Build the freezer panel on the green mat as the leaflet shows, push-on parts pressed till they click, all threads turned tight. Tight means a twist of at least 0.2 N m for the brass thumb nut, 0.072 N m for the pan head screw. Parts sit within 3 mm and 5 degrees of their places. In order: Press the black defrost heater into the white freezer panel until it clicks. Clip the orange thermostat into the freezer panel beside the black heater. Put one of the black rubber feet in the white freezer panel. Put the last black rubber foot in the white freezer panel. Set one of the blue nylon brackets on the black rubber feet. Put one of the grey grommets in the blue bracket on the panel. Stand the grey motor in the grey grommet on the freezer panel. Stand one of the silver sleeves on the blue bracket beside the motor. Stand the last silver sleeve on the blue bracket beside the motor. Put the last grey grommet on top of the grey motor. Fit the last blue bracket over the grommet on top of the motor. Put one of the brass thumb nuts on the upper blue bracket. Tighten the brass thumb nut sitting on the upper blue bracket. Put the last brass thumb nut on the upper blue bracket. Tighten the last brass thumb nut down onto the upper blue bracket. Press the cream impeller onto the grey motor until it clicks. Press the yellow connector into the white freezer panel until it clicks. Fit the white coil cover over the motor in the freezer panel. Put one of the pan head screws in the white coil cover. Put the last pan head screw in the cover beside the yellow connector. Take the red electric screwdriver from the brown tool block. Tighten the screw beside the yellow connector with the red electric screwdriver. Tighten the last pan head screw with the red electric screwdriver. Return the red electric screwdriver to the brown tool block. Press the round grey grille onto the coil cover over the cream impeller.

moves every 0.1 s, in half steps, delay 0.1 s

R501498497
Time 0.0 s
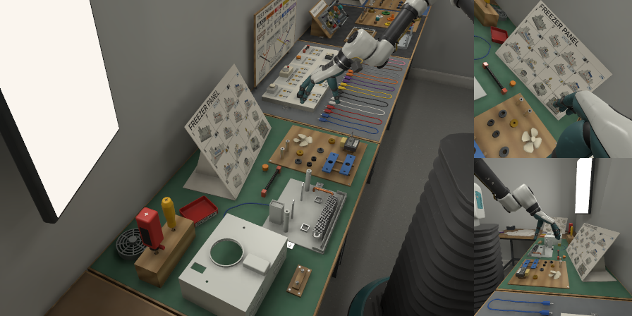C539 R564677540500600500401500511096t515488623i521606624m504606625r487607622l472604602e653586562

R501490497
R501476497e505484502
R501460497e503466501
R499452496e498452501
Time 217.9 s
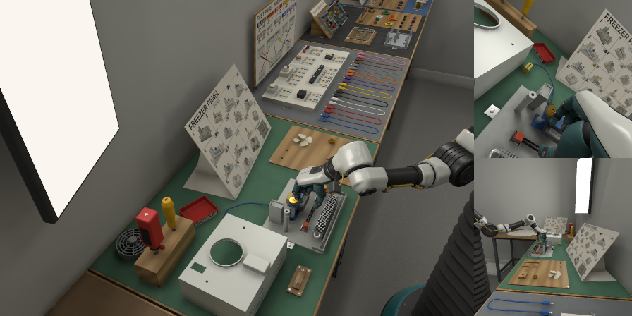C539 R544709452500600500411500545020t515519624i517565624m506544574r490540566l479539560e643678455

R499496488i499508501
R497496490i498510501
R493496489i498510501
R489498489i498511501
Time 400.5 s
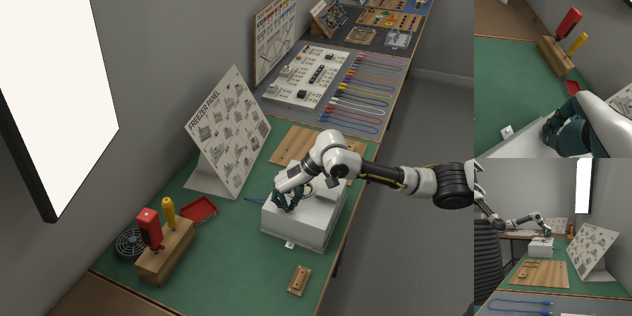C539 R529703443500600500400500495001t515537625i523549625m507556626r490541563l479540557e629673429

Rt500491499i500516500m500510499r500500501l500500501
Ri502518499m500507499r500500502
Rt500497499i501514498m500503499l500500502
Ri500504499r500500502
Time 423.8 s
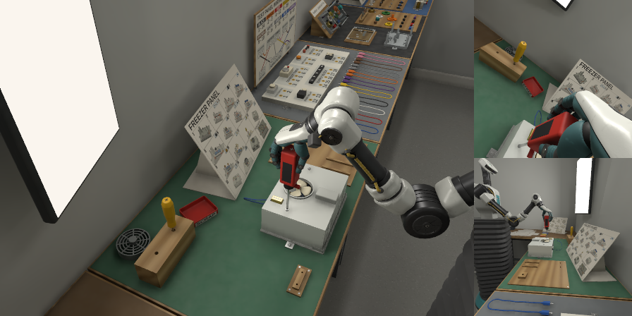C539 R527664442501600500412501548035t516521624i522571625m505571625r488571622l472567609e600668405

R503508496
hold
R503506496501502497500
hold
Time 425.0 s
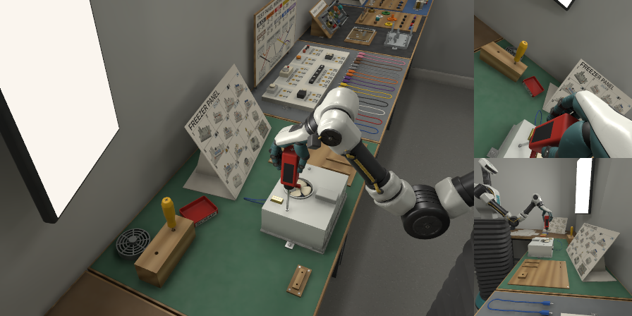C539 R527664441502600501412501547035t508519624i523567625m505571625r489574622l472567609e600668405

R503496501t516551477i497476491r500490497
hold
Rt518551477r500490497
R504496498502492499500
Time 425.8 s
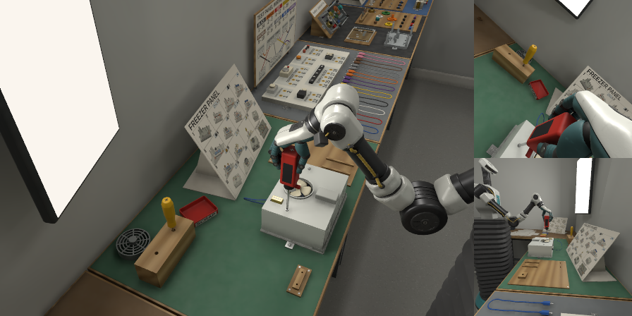C539 R528664442502600501405502530035t521521624i519572626m504570625r489568620l472567609e601669410

hold
Rt499547478i501469489r500497500
R503496496500500500500
hold
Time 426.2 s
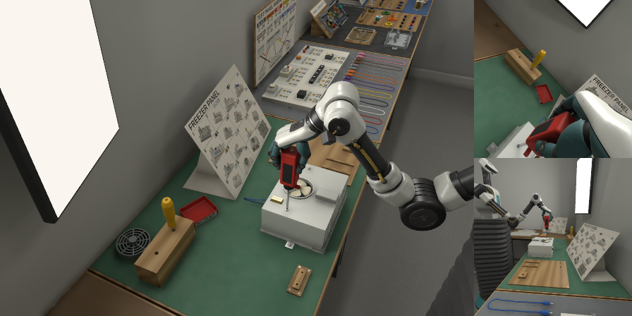C539 R528664441501600501403501523034t522522624i516572625m503569625r489567620l472567609e602669411

Rt498547477i504470489
R504490503500502500500
R509468518500506500500t497547478
R517450540500508500500
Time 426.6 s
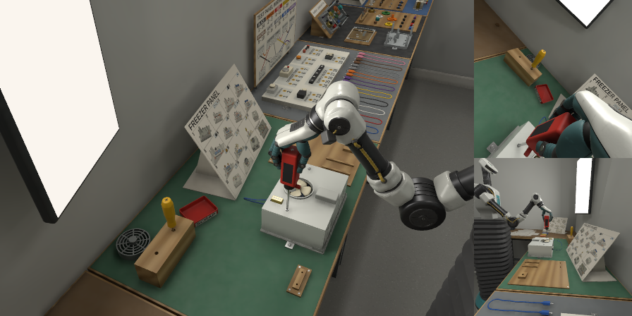C539 R528663443502600501403502524034t521522624i517572625m503569625r489567620l472567609e601669413

R533450577500508500500t496547478i503469489r500497500
R548468603500508500500
R558480621500512500500
R563484621500516500500t498547478m501484493r500494499
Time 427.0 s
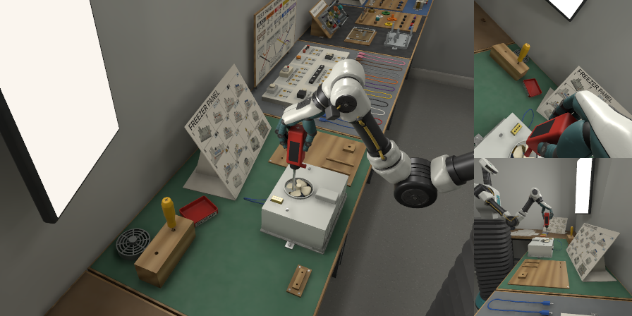C539 R535656461502600501405502530035t517521624i518572626m504570626r489569622l472567609e606666433

R562482619500518500500
R559486607500520500500
R547500584500518500500
R533516555500516500500
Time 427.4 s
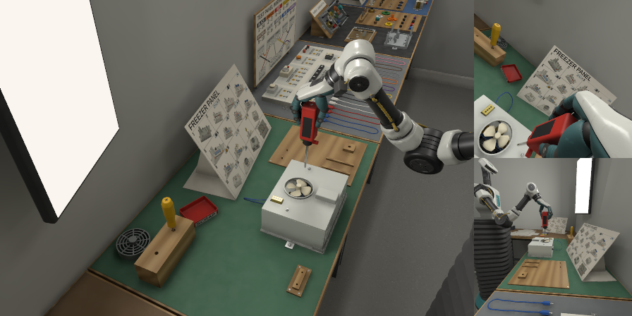C539 R546655482502600500409502542035t516521624i518572626m504571626r488570622l472567609e622662455

R517514525
R505502506502504499500
hold
hold
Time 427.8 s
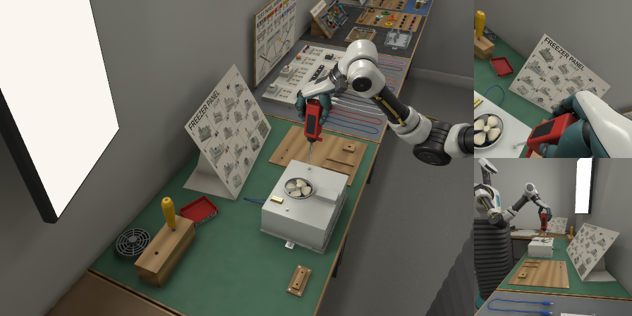C539 R548658485503600500411502545035t516521624i518572626m504571626r488570622l472567609e626662457

hold
hold
R505502496504500500500
R505510491507500501500t499547478
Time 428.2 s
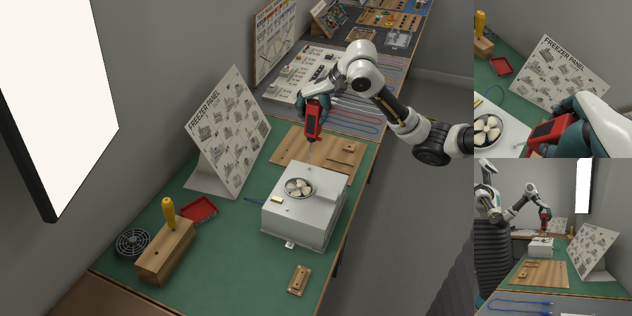C539 R548658486503600501411502545035t516521624i518572626m504571626r488570622l472567609e626662457

R505516487509500500500
R502512486508500498500
R501506488
R502500495504500498500
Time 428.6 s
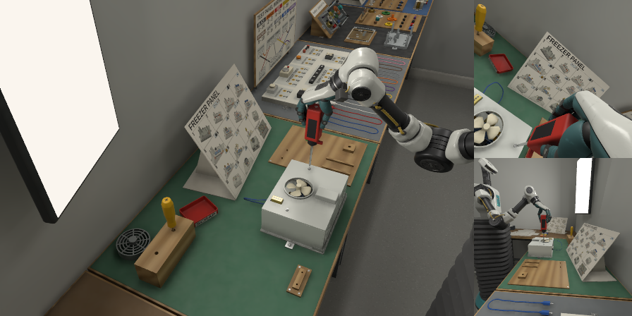C539 R549661484503600506411500545035t512521624i518571626m504571626r488571622l472567609e626665454

hold
hold
hold
Rt504548479i502471489r500491497
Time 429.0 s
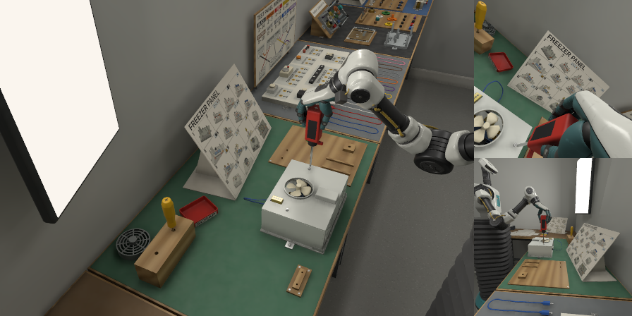C539 R549662484503600506411500545035t512521624i518571626m504571626r488571622l472567609e627665454

hold
R497494495
Rt505549478i498473490r499492498
hold
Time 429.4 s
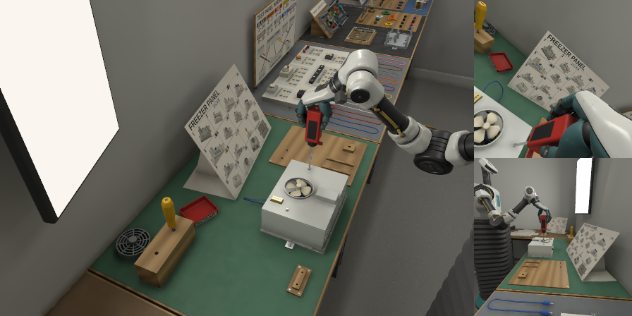C539 R548662484503600506411500545036t512520624i522569625m504571625r488571622l472567609e626666453

hold
hold
R503496496
R503500496
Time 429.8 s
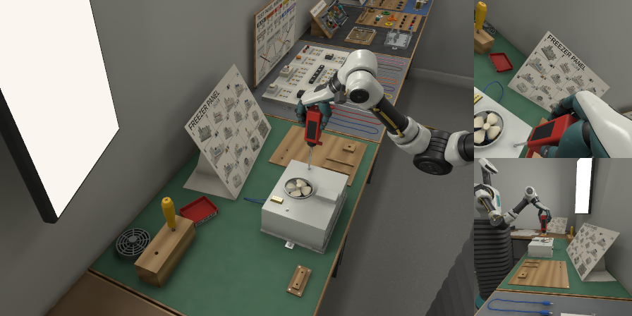C539 R548662484503600506411500545036t512520624i520570625m504570625r487571622l472567609e626666453

R503502496
R503504496t506549478r500493498
R501494497
hold
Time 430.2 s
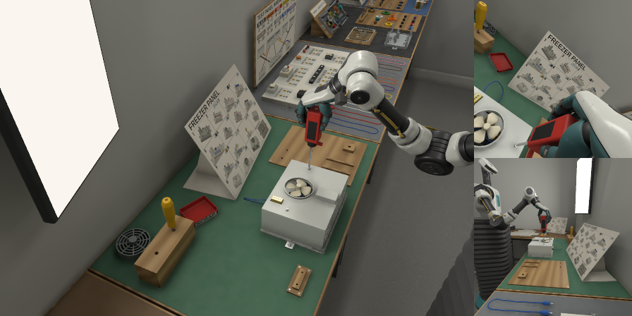C539 R549662484503600507411500545036t513520624i520570625m504570625r488571621l472567609e626666453

hold
Rt507550478r500494499
hold
hold
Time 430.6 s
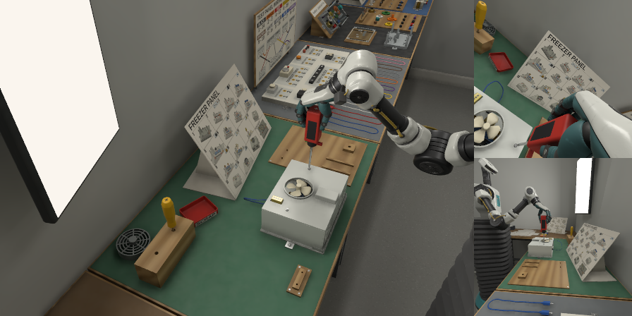C539 R548662484504600506411500545036t514520624i520570625m504570625r488570621l472567609e626666453

R503486496
R502476499
R499468503501500502500
R498470505
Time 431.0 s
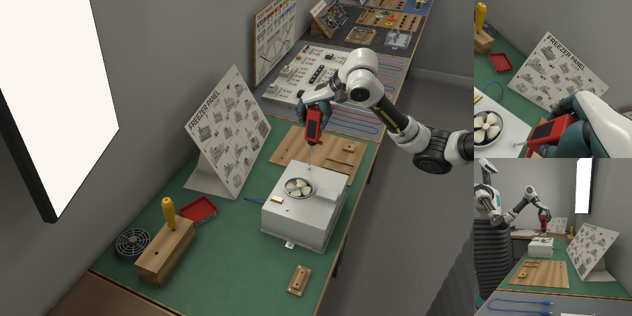C539 R548659484503600506411500545036t514520624i520570625m504570625r488570621l472567609e625664454

R500480504
hold
hold
hold
R501502493499500498500
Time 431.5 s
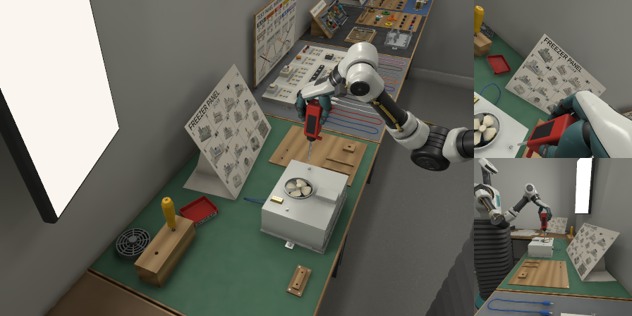C539 R548658485503600506411500545036t514520624i520570625m504570625r488570621l472567609e624663455

R502508490
R501514488498500496500
R502514490
R503506492
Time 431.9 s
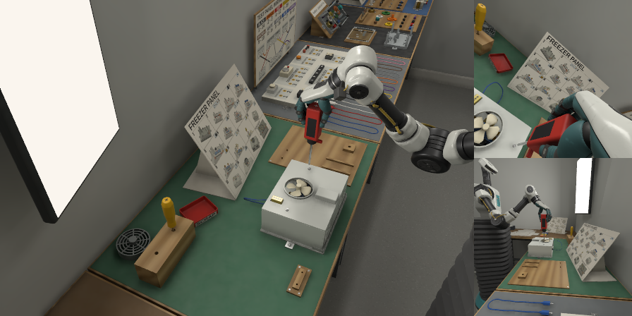C539 R548661484505600505411502545036t514520624i520570625m504570625r488570621l472567609e624665453

R502500495500500500500
hold
hold
R503496496
R503500496
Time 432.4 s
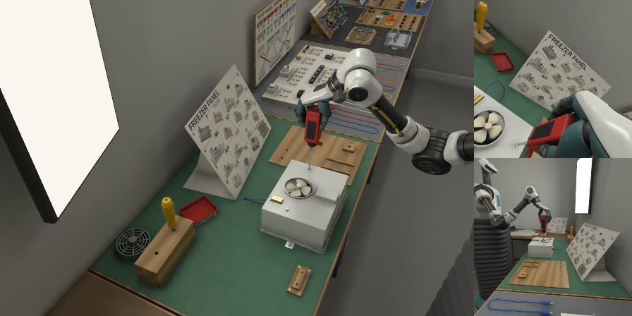C539 R548661484505600505411502545036t514520624i520570625m504570625r488570621l472567609e625665453

R503502496
R501504497
R501502497
hold
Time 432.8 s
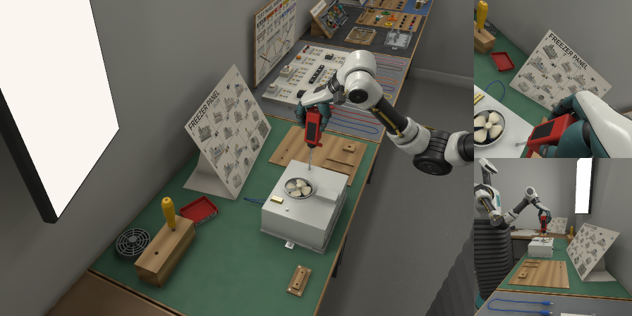C539 R548663484504600505411502545035t514520624i520570625m504570625r488570621l472567609e626666453

R501494497
R501494497
hold
hold
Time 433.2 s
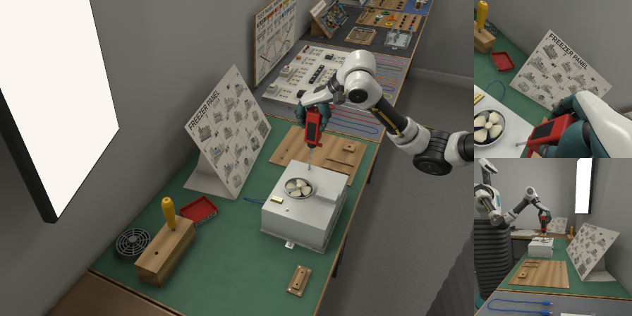C539 R548662484505600505411502545035t514520624i520570625m504570625r488570621l472567609e625666453

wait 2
R501484497
R500474500
R497466504
R498468505
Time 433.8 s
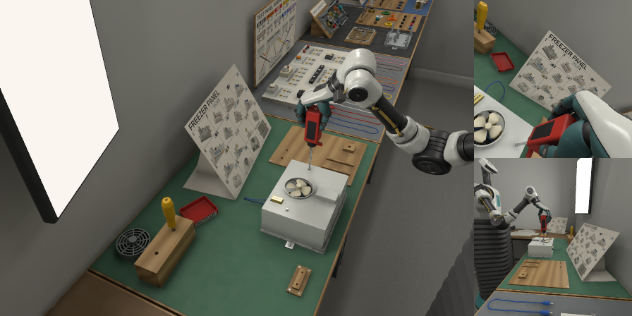C539 R548660484505600505411502545036t514520624i520570625m504570625r488570621l472567609e624664453

R500476504
hold
hold
hold
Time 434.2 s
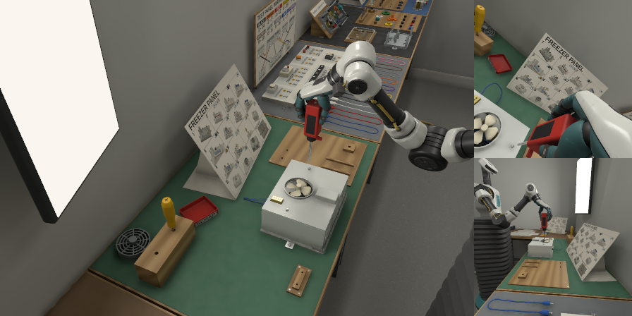C539 R548657485505600505411502545036t514520624i520570625m504570625r488570621l472567609e623663454

R502502495
R503510492
R504516489
R504514489
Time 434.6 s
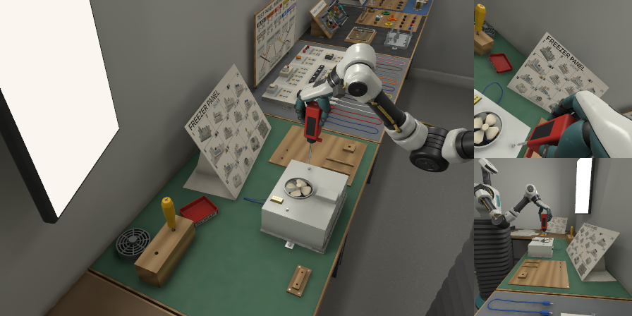C539 R548660484505600505411502545036t514520624i520570625m504570625r488570621l472567609e624664454

R505508491
hold
hold
Rt506550477
hold
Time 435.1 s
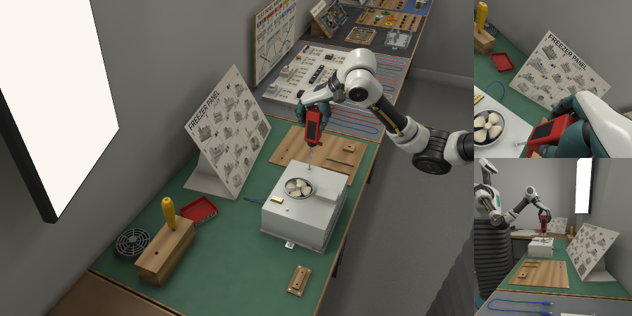C539 R548661484505600505411502545036t514520624i520570625m504570625r488570621l472567609e625665453

R502496499
R502500499
R502502499
R502504499
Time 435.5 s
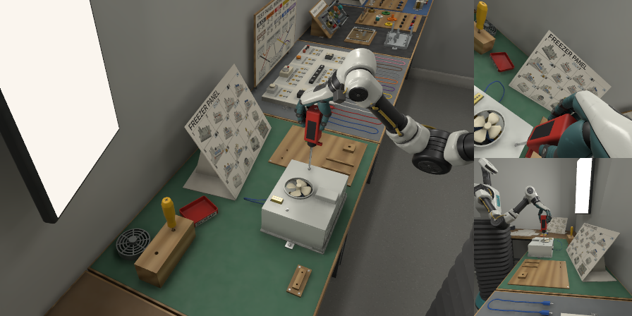C539 R548662484505600505411502545035t515520624i520570625m504570625r488570621l472567609e625665453

R503502496
hold
R501494497
hold
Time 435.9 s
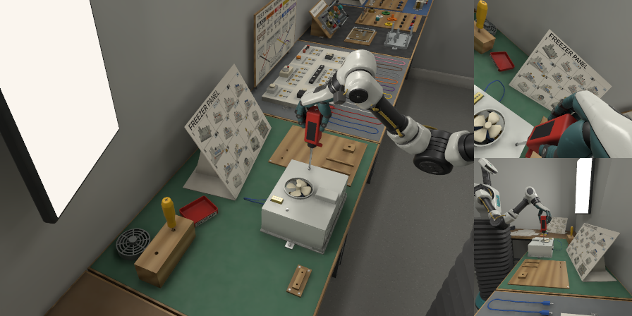C539 R548663484505600505411502545035t515520624i520570625m504570625r488570621l472567609e626665453

hold
hold
hold
hold
R501484497
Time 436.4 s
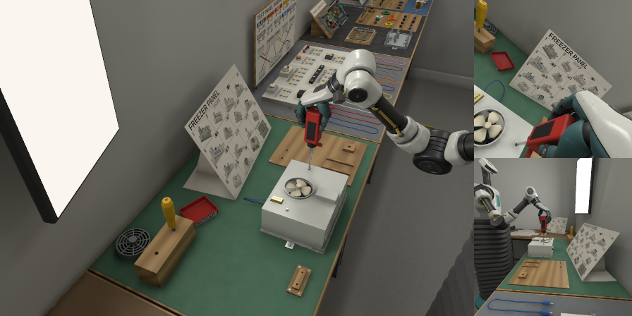C539 R548662484505600505411502545035t515520624i520570625m504570625r488570621l472567609e626665453

R501474497
R498466501
R497468504
hold
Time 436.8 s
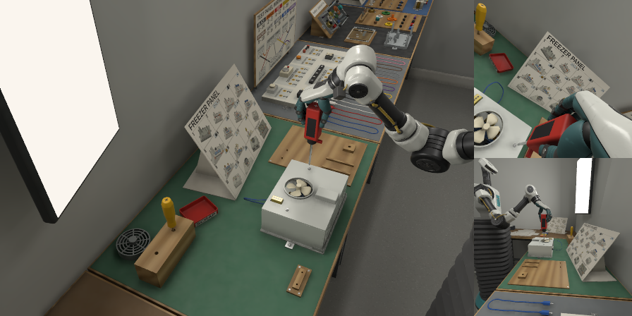C539 R548658485505600505411502545035t515520624i520570625m504570625r488570621l472567609e623663454

R502488499
hold
hold
hold
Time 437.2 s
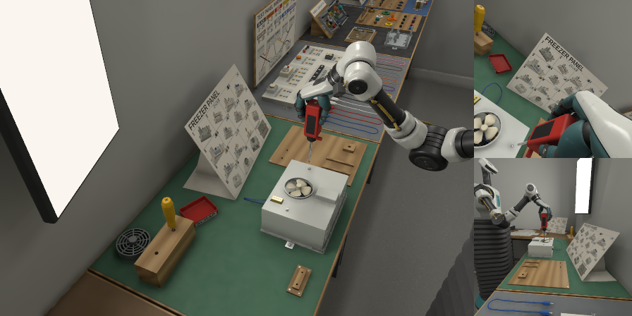C539 R548658485505600505411502545035t515520624i520570625m504570625r488570621l472567609e623663454

R499500494
R500508491
R501514488
R502514490
hold
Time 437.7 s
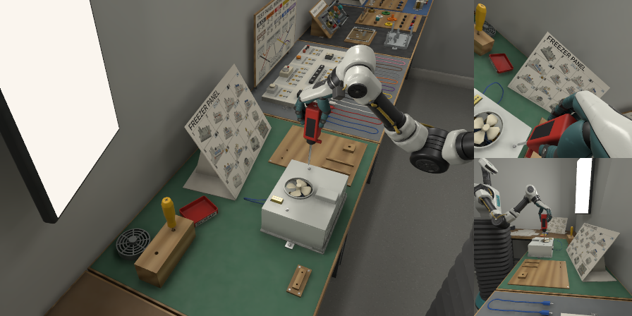C539 R548660484505600505411502545035t515520624i520570625m504570625r488570621l472567609e624665453

R502500495
hold
hold
R500496496
R500500496
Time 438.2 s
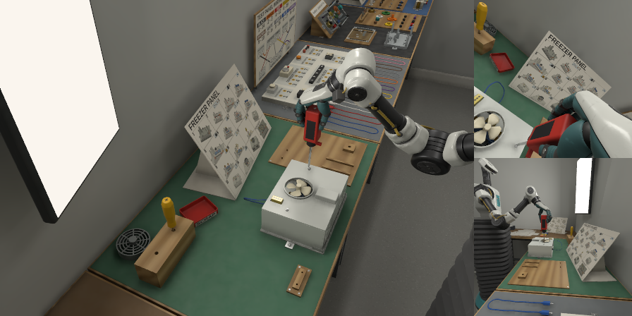C539 R548661484505600505411502545035t515520624i520570625m504570625r488570621l472567609e624665453

R503504496
R503506496
R501494497
R501494497
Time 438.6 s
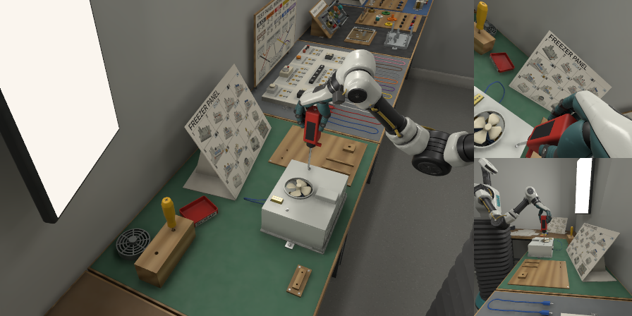C539 R548662483504600505411502545035t515520624i520570625m504570625r488570621l472567609e624665452

hold
hold
hold
Rt504550477i500472489
hold
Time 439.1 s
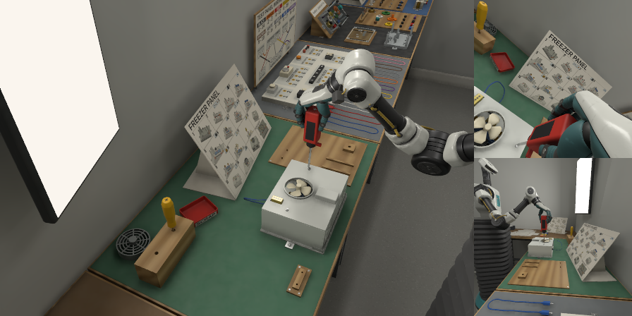C539 R548662484505600505411502545035t515520624i520570625m504570625r488570621l472567609e624665452

R501486497
R502478499
R502470504
R503470507
